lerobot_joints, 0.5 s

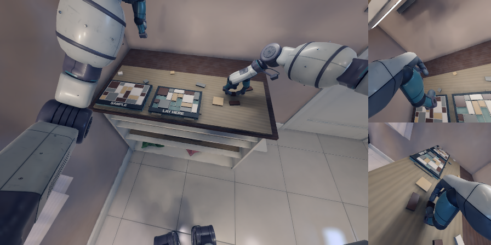R joints 96 61 -88 82 119 -56 -71, 725 -376 32, -1 0 -100, 24 97 0, 9, tips 24 36 133, 26 77 136, 9 53 85. L joints 85 13 -32 95 23 -107 34, 838 48 336, 0 0 -100, -100 0 0, 33, tips 23 -22 138, 24 -95 140, 9 -54 93. Torso joints 451. Base. Camera 200 -12 615, 54 -9 -84, -16 -99 0
{"right_j1.pos": 95.8, "right_j2.pos": 61.3, "right_j3.pos": -87.6, "right_j4.pos": 81.9, "right_j5.pos": 118.8, "right_j6.pos": -56.4, "right_j7.pos": -70.7, "right_grip.pos": 8, "right_thumb_x.pos": 24.4, "right_thumb_y.pos": 35.9, "right_thumb_z.pos": 133.3, "right_index_x.pos": 26.5, "right_index_y.pos": 77.2, "right_index_z.pos": 135.7, "right_middle_x.pos": 8.9, "right_middle_y.pos": 53.5, "right_middle_z.pos": 84.8, "left_j1.pos": 85.2, "left_j2.pos": 12.6, "left_j3.pos": -31.6, "left_j4.pos": 95.3, "left_j5.pos": 22.8, "left_j6.pos": -107.2, "left_j7.pos": 33.8, "left_grip.pos": 27, "left_thumb_x.pos": 23.3, "left_thumb_y.pos": -21.5, "left_thumb_z.pos": 138.4, "left_index_x.pos": 23.9, "left_index_y.pos": -94.7, "left_index_z.pos": 139.7, "left_middle_x.pos": 8.6, "left_middle_y.pos": -54.3, "left_middle_z.pos": 92.9, "t1.pos": 451.2, "forward.pos": 0.0, "left.pos": 0.0, "turn_left.pos": 0.0}

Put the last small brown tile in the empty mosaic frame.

{"right_j1.pos": 100.6, "right_j2.pos": 59.1, "right_j3.pos": -92.0, "right_j4.pos": 93.4, "right_j5.pos": 110.4, "right_j6.pos": -48.9, "right_j7.pos": -52.0, "right_grip.pos": 0, "right_thumb_x.pos": 25.2, "right_thumb_y.pos": 42.7, "right_thumb_z.pos": 130.2, "right_index_x.pos": 27.6, "right_index_y.pos": 70.4, "right_index_z.pos": 132.9, "right_middle_x.pos": 8.9, "right_middle_y.pos": 53.6, "right_middle_z.pos": 79.5, "left_j1.pos": 85.0, "left_j2.pos": 12.6, "left_j3.pos": -31.7, "left_j4.pos": 95.3, "left_j5.pos": 22.8, "left_j6.pos": -107.2, "left_j7.pos": 33.8, "left_grip.pos": 28, "left_thumb_x.pos": 23.1, "left_thumb_y.pos": -21.6, "left_thumb_z.pos": 138.2, "left_index_x.pos": 24.0, "left_index_y.pos": -94.3, "left_index_z.pos": 139.7, "left_middle_x.pos": 8.6, "left_middle_y.pos": -54.3, "left_middle_z.pos": 93.0, "t1.pos": 452.0, "forward.pos": 0.0, "left.pos": 0.0, "turn_left.pos": 0.0}
